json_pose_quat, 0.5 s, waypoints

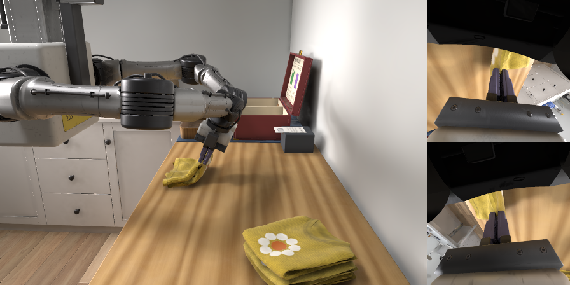R 478 -49 82, -38 4 -92, 92 -11 -39, 3. L 491 57 81, -39 5 -92, -91 11 39, 3. Base. Camera 575 -971 427, -7 95 -31, 100 7 -1
{"right": {"position": [0.478, -0.049, 0.082], "rotation": [0.147, -0.732, -0.652, 0.131], "gripper": 0.003}, "left": {"position": [0.491, 0.057, 0.081], "rotation": [0.132, 0.651, -0.733, -0.148], "gripper": 0.003}, "base": [0.000, 0.000, 0.000]}

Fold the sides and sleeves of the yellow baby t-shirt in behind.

{"right": {"position": [0.492, -0.051, 0.048], "rotation": [0.161, -0.729, -0.649, 0.143], "gripper": 0.000}, "left": {"position": [0.504, 0.055, 0.048], "rotation": [0.145, 0.648, -0.730, -0.161], "gripper": 0.000}}
